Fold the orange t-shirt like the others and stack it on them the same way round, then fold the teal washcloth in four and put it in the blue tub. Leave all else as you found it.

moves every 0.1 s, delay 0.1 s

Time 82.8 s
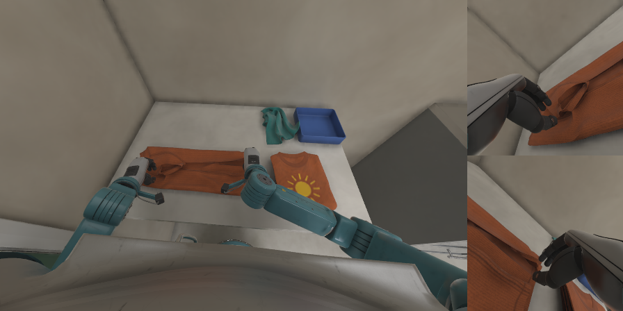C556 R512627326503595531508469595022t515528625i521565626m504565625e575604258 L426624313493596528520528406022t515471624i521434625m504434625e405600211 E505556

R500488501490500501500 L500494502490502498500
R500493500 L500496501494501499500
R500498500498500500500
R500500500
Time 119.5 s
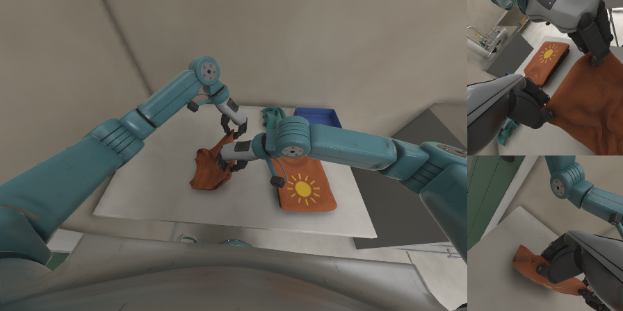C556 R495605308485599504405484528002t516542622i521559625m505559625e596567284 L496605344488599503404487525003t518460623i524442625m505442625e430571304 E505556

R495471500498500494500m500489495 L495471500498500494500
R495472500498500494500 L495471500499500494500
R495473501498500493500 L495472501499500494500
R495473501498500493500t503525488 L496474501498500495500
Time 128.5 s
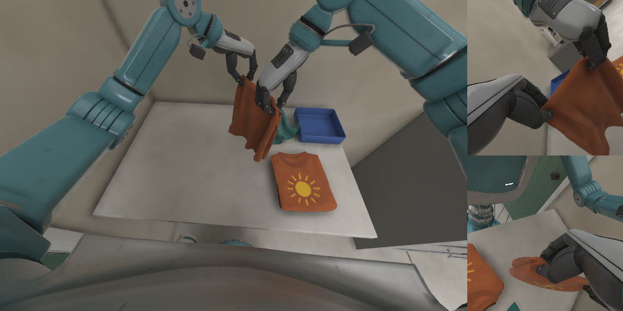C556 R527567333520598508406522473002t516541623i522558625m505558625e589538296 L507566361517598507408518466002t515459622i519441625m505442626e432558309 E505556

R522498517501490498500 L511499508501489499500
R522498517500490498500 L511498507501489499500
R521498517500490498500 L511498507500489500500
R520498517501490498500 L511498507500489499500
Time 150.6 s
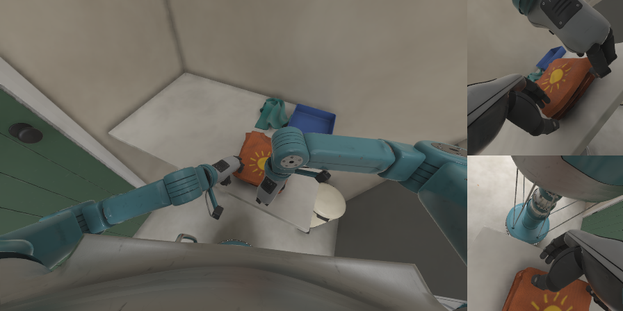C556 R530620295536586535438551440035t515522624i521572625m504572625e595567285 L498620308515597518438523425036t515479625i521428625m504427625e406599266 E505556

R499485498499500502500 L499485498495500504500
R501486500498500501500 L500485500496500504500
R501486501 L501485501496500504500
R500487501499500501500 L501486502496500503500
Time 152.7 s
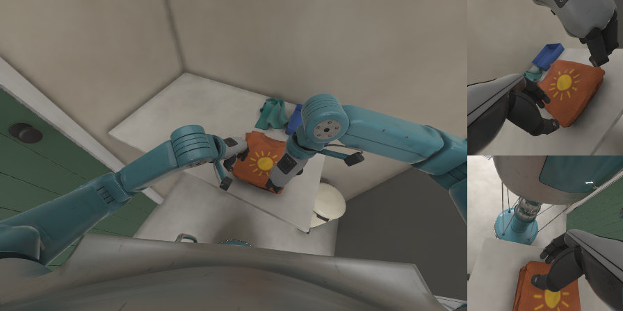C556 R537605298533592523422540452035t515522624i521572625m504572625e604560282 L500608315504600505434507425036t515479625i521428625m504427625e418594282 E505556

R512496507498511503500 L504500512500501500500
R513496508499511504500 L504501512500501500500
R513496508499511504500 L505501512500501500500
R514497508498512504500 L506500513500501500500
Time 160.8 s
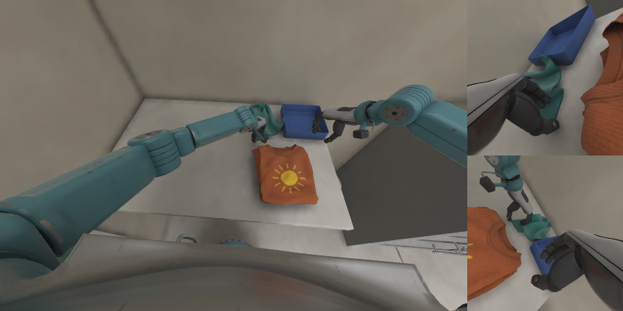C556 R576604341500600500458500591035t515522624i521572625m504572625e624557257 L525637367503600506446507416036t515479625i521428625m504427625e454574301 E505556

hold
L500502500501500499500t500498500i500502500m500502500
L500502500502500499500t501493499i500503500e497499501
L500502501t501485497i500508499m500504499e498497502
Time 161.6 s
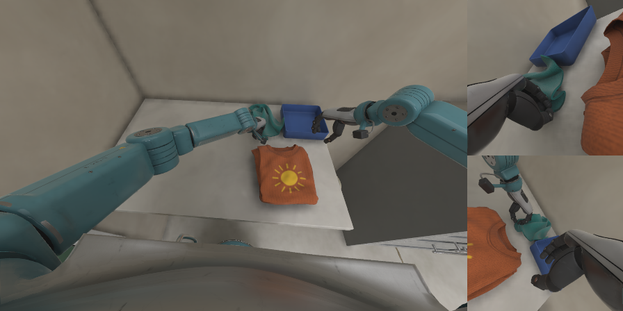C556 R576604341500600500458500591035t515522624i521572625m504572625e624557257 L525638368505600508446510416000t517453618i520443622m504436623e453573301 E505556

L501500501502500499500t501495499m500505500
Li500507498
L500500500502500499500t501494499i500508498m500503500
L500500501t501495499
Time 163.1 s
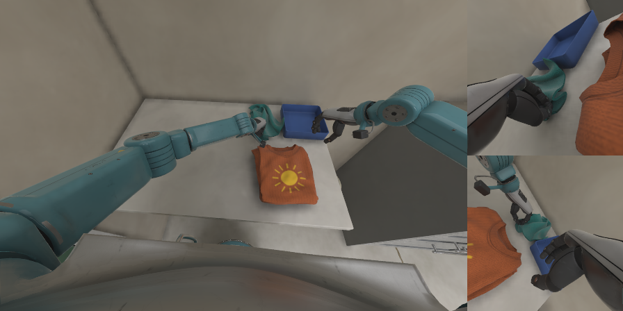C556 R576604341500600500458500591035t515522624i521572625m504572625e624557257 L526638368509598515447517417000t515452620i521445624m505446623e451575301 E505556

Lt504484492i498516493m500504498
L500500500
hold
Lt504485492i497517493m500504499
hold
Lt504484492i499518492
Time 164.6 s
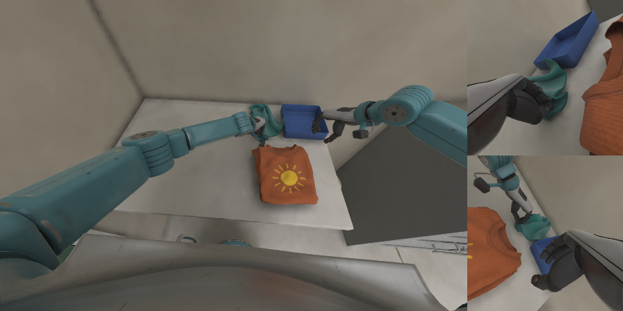C556 R576604341500600500458500591035t515522624i521572625m504572625e624557257 L525636368509598515447517417000t515448619i523446625m504449623e449575301 E505556

L497493500
L498495500
hold
hold
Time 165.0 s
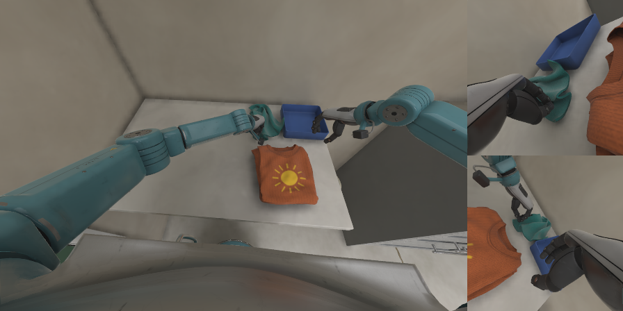C556 R576604341500600500458500591035t515522624i521572625m504572625e624557257 L524634368509598515447517417000t515448619i523446625m504449623e447575302 E505556

hold
Lt503488494i497514494m500502499
L501499501499500500500t501508502i498500499m500490502
L501498501498499501500t500526504i500484501m500481502
L500497501t500534504i501476501m499476502
L500497500499499501500t500532503i500478501m500483501
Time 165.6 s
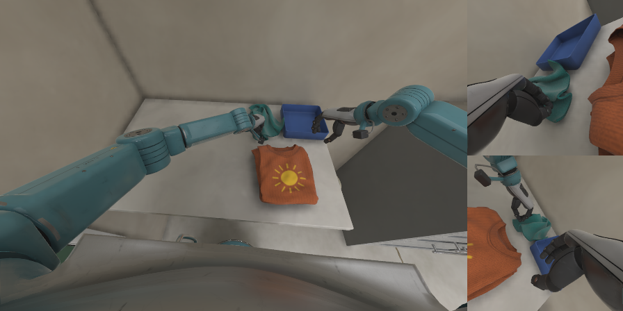C556 R576604341500600500458500591035t515522624i521572625m504572625e624557257 L524633368508599513447515417011t515462622i522437625m504436624e447574302 E505556

L500497500498499501500i499487500m500488501
L501497501498499501500
L501497501498499501500t500502500i499499499
L501496501498499501500
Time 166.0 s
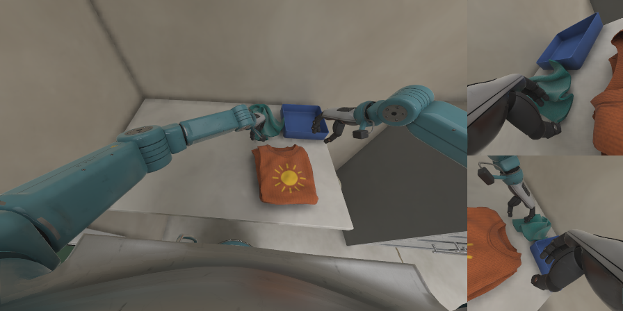C556 R576604341500600500458500591035t515522624i521572625m504572625e624557257 L524632368507599511448513416051t515486624i521419626m504421626e448573303 E505556

L500496501498499501500
L500497501498499501500
L500497501498499502500
L500497501498499502500
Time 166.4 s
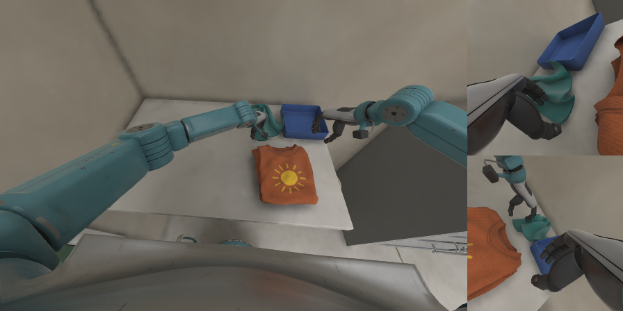C556 R576604341500600500458500591035t515522624i521572625m504572625e624557257 L524631369505600508449510414052t515487624i521420625m504420626e450571303 E505556

L501497500498499501500
hold
L500499501499499501500
L499503501
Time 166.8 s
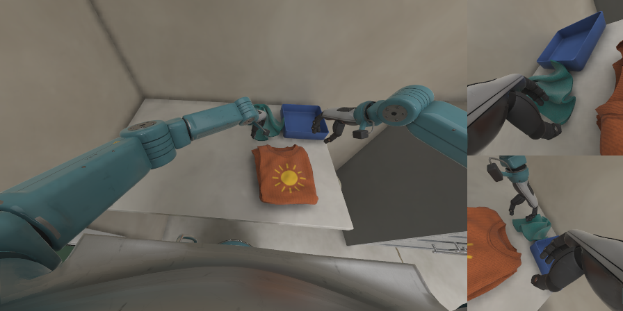C556 R576604341500600500458500591035t515522624i521572625m504572625e624557257 L524629369503600506450507414052t515487624i521420625m504420626e451570303 E505556

L500507500500500500500
L500511499e502501499
L500511500e503499500
L501510500e504499500
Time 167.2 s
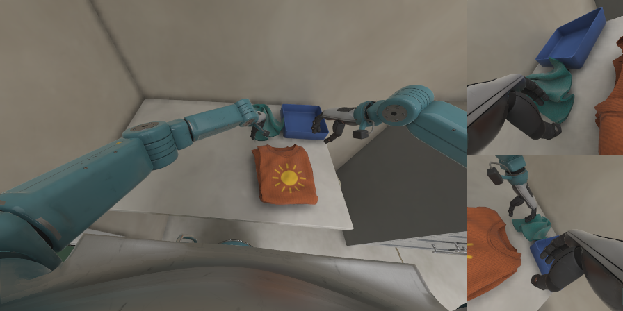C556 R576604341500600500458500591035t515522624i521572625m504572625e624557257 L524632369503600505450506413052t515487624i521420625m504420626e453570303 E505556

L500509500e504500499
L500507500e503500499
L500505500
L500504500
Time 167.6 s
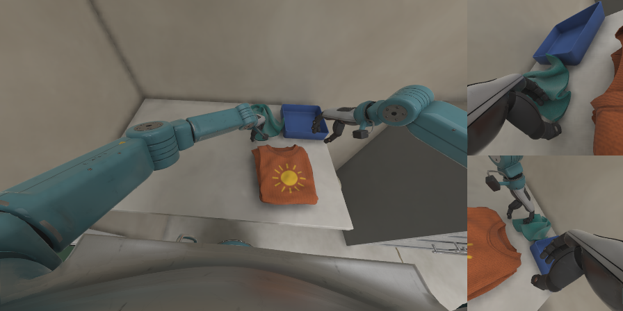C556 R576604341500600500458500591035t515522624i521572625m504572625e624557257 L524636369503600505450506413052t515487624i521420625m504420626e454570303 E505556

L500503500
L500503500
L500503500t500498500i500502500m500502499
Lt501495500i500503500
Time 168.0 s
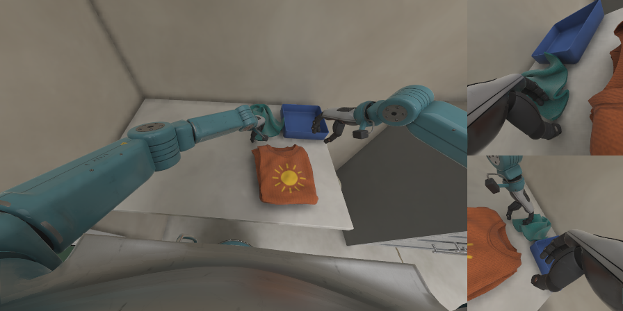C556 R576604341500600500458500591035t515522624i521572625m504572625e624557257 L524637369503600506450506413052t515486624i521420625m504420626e455571302 E505556

L500502501500500500500t500497500m500502500
Lt500497500i500502500
L500502500501500500500t500492499i500505500m500503500
Lt501486498i500509499m501504499
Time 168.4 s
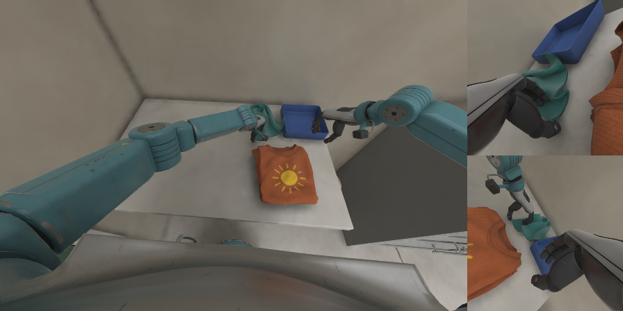C556 R576604341500600500458500591035t515522624i521572625m504572625e624557257 L524637369503600506450507413047t515483624i521422625m504422625e455571302 E505556

L500502500t501482497i500512499m501507499
L500501501t501485497i500511498m500507499
L501500501501500499500t501489498i500509499m500507499
Lt500493499i500507499m500506499
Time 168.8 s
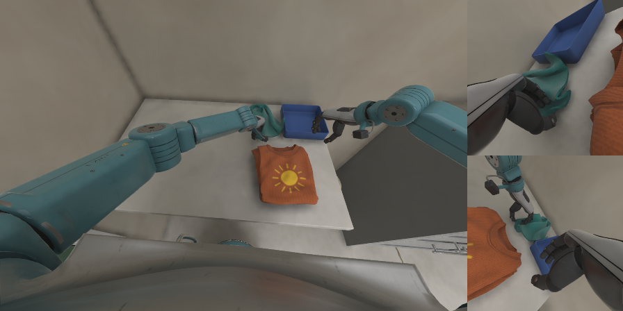C556 R576604341500600500458500591035t515522624i521572625m504572625e624557257 L524638369503600507450508413018t516465621i521434624m504430624e455571302 E505556

Li500505499m500505499
L500500501501500500500i500503500m500504500
L500500501501500499500t500500501
L500501501501500499500t500501501i500500501m500502501
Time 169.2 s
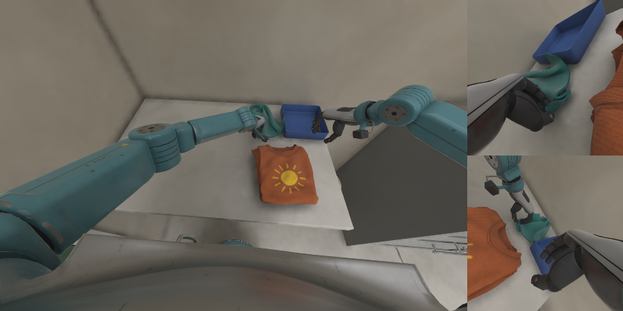C556 R576604341500600500458500591035t515522624i521572625m504572625e624557257 L525638370504600508451509414009t516461621i521439623m504435623e455571302 E505556

L500501501501500499500t500499500i500501500m500503500
Li500502500
L500500500501500500500t499500500i500501500m500502500
L500500500501500500500t499502501i500499501
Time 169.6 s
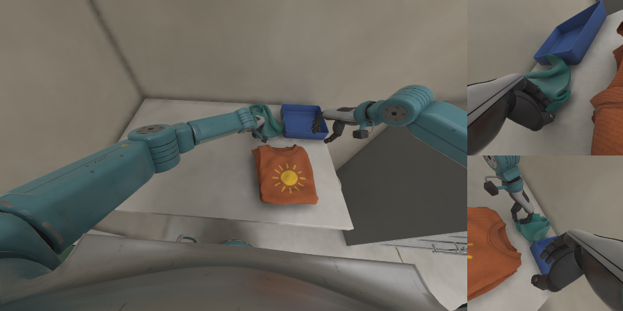C556 R576604341500600500458500591035t515522624i521572625m504572625e624557257 L525638370506599510451511414008t517461622i521440623m504437624e454572302 E505556

L500501500t499503502i500498501m500500501
Lt499504502
Lm500501500
Lm500501500
L500501500501500499500t500502500
L500501500502500499500t499502501i501499501m500502500
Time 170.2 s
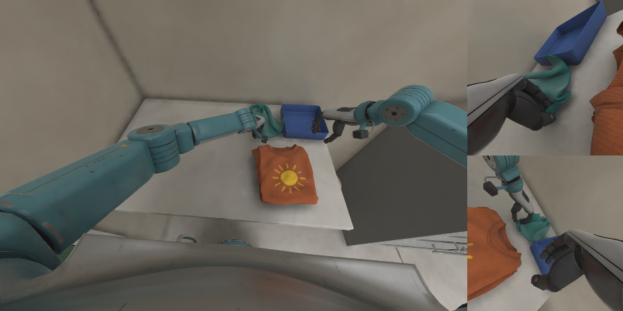C556 R576604341500600500458500591035t515522624i521572625m504572625e624557257 L525637370506599511451512414011t516465624i521439624m504438625e454572302 E505556

L500501500502500499500t500499500m499500500
L500501501502500499500t500493498i500503499m500502499
L500502501503500498500t501485495i499509497m500505498
L500501500503500498500t501484494i499510496
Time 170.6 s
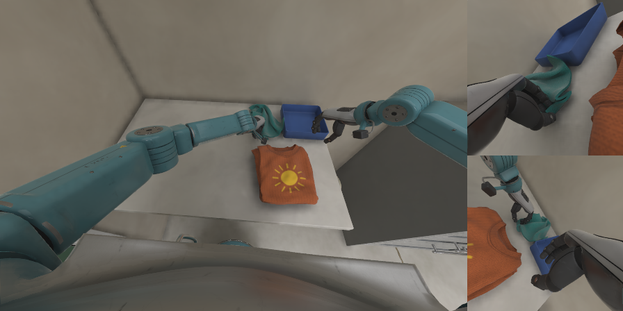C556 R576604341500600500458500591035t515522624i521572625m504572625e624557257 L525637370507599513451515414010t516464623i521439625m504438625e453573302 E505556

L500500500t501488496i500507498
Li500506498
Lm500503499
Lt501490496i499507498m500504499
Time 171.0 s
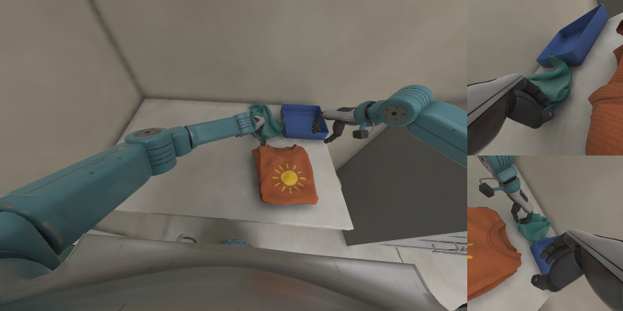C556 R576604341500600500458500591035t515522624i521572625m504572625e624557257 L525638371509598516451518415001t516458622i520443624m504442624e452574302 E505556

hold
Lt501489496
Li500508497
Lm501504499
hold
Lt501488495
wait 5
L497498500
L494494500
L492491500
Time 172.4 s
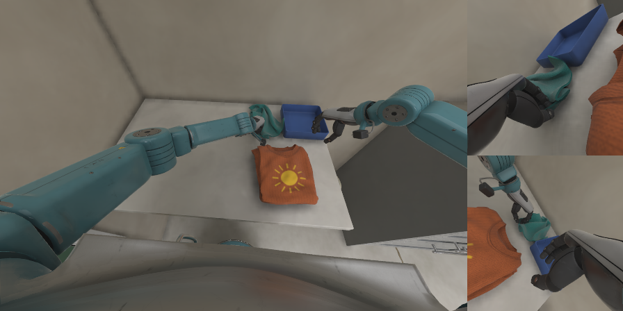C556 R576604341500600500458500591035t515522624i521572625m504572625e624557257 L525637370509598516451518415000t516458622i521443624m505443624e451574302 E505556

L492489499i500509497
L491490500
L493492500
L496496500
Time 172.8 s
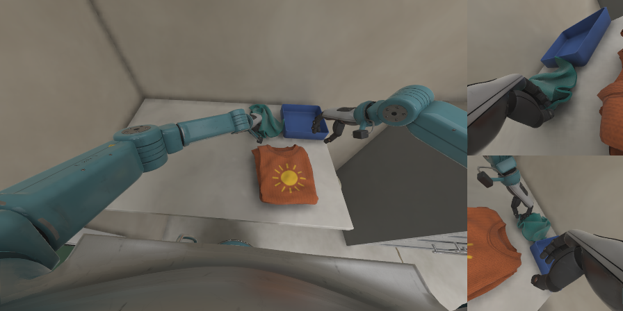C556 R576604341500600500458500591035t515522624i521572625m504572625e624557257 L521633370509598516451518415000t517458622i521443624m505443624e444572303 E505556

hold
hold
Lm500504498
L499500500
L495499501
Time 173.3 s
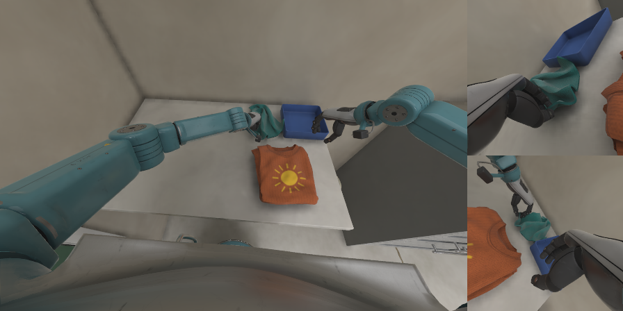C556 R576604341500600500458500591035t515522624i521572625m504572625e624557257 L520632370509598516451518415000t517458622i521443624m505443624e444572303 E505556

L489498501499500500500
L485498502498501501500
L482498503
L481497503498501501500
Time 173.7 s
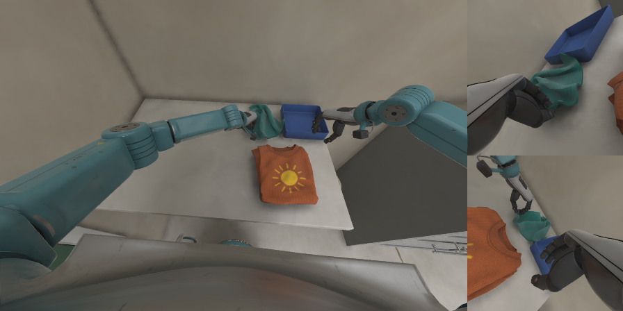C556 R576604341500600500458500591035t515522624i521572625m504572625e624557257 L515631371508599514450516415000t517458622i521443624m505443624e440572304 E505556

L479497503497501501500e483492504
L477497503497502502500e482491504
L475497502e481492503
L474497502497501502500e481493501
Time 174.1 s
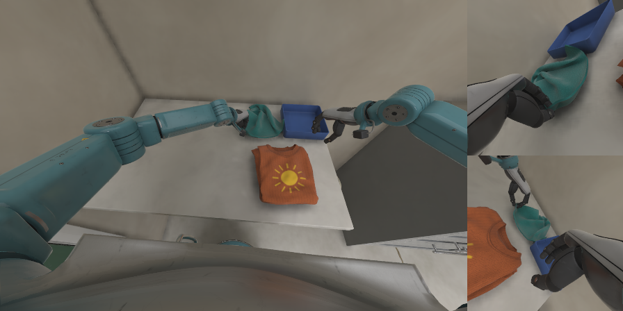C556 R576604340500600500458500591035t515522624i521572625m504572625e624557257 L506630372506599511448513415000t517458622i521443624m505443624e433569305 E505556

L473498503497501502500e482493500
L472500503497502502500
L471499503497502502500
L471499502497501501500
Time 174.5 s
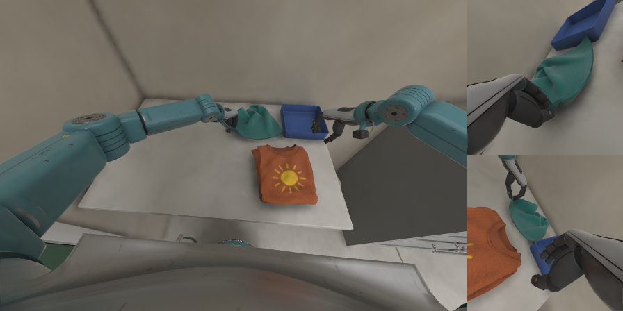C556 R576604341500600500458500591035t515522624i521572625m504572625e624557257 L494630373504600507446508416000t517458622i521443624m505443624e425566305 E505556

L472500502498501501500
L472500502498501501500
L472500502498501501500
L473500502
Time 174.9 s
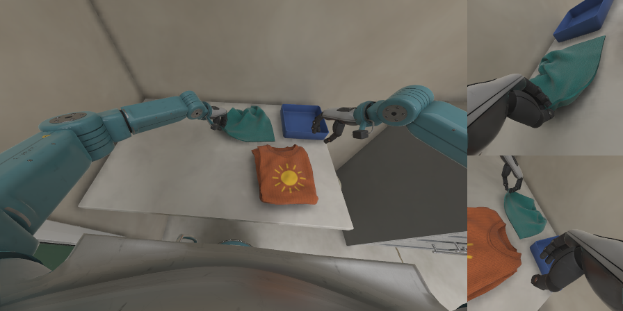C556 R576604341500600500458500591035t515522624i521572625m504572625e624557257 L482629374503600504445504417000t517458622i521443624m505443624e417565304 E505556

L475500502499501501500
L476500501
L478500501498500501500
L480500500498501501500e490494498
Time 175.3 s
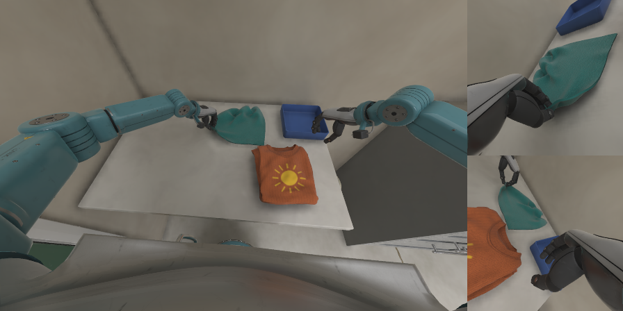C556 R576604341500600500458500591035t515522624i521572625m504572625e624557257 L471629374502600502444503417000t517458622i521443624m505443624e410563302 E505556

L481500501499501501500e491494498
L483500501
L486500500499500501500
L493500500
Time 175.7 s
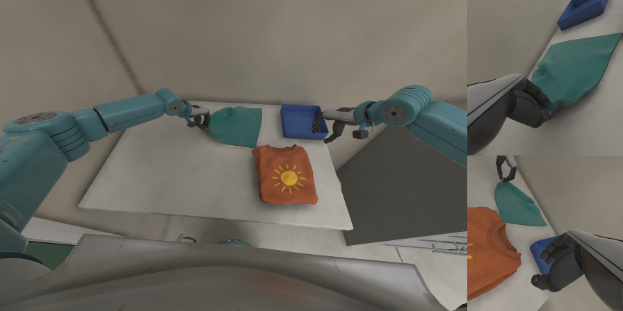C556 R576605341500600500458500591035t515522624i521572625m504572625e624557257 L463630375501600501443501418000t517458622i521443624m505443624e406562301 E505556

hold
L500500500
hold
hold
hold
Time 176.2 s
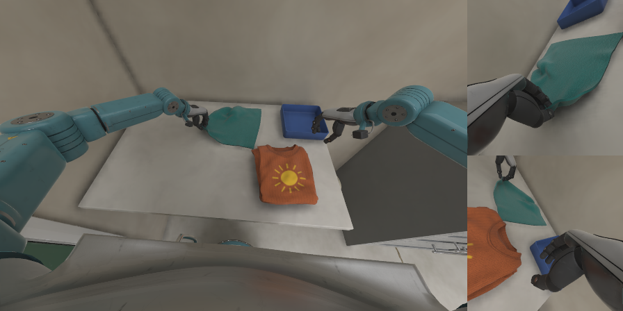C556 R576605341500600500458500591035t515522624i521572625m504572625e624557257 L462630375500600500443500418000t517458622i521443624m505443624e405561300 E505556

hold
R492500501t500495500i500505500m500505500 L497500499
R483500502t500491500i500508500m500508500 L493500499
R477500502 L491501498
R475500502500501500500 L490501498
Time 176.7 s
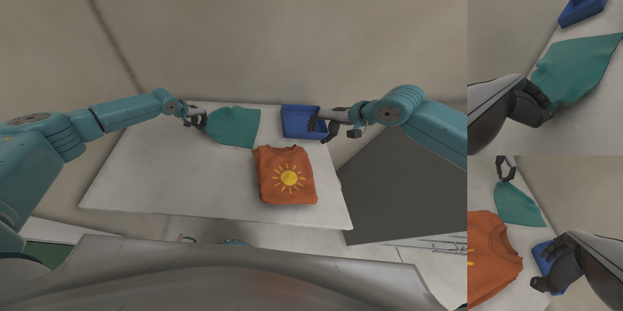C556 R571605341500600500458500591047t515516624i521578625m504578625e623558259 L460630374500600500443500418000t517458622i521443624m505443624e404561300 E505556

R472500503 L489500497500499500500
R469501503 L488500497
R467501504501501500500 L487500497
R466501504 L486500497
